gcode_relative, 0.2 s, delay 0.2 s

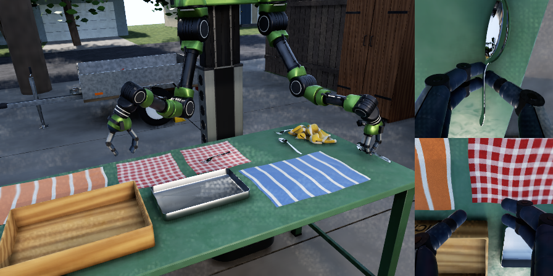R 378 -659 161, 0 -1 -100, -9 100 -1, 45, tips 0 -32 145, 12 31 147, -12 31 147. L 658 379 38, 1 0 -100, 1 100 0, 0, tips 0 7 144, 12 -7 146, -12 -7 146. Base. Camera 1563 -764 673, -86 34 -39, 39 92 -5

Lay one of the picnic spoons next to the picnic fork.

T1 G91 G1 X0.0 Y0.0 Z0.0 A0.0 B0.0 C0.0 S45.3
T2 G91 G1 X-0.6 Y-1.4 Z1.1
